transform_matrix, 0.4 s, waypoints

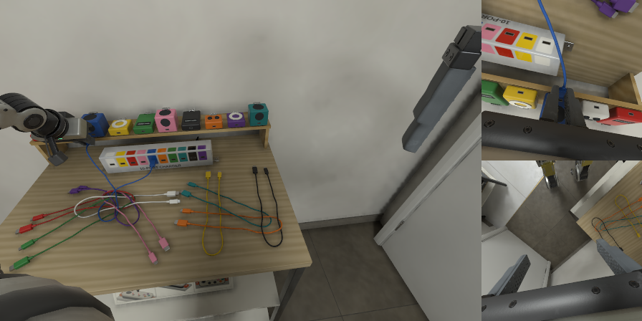R 326 -102 392, 0 0 -100, 0 100 0, 110. L 382 663 126, 52 32 -79, -53 85 0, 11. Base. Head 25 42. Camera 116 36 504, 67 31 -67, 42 -91 0
right matrix: -1.000 0.001 0.000 0.326 0.001 1.000 0.001 -0.102 0.000 0.001 -1.000 0.392; gripper: 0.110
left matrix: -0.673 -0.527 0.518 0.382 -0.418 0.850 0.322 0.663 -0.610 0.000 -0.792 0.126; gripper: 0.011
base: 0.000 0.000 0.000
head: 0.435 0.734

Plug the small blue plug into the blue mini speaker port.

right matrix: -1.000 0.001 0.000 0.326 0.001 1.000 0.001 -0.103 0.000 0.001 -1.000 0.392
left matrix: -0.673 -0.528 0.518 0.387 -0.417 0.849 0.324 0.666 -0.611 0.002 -0.792 0.125; gripper: 0.000
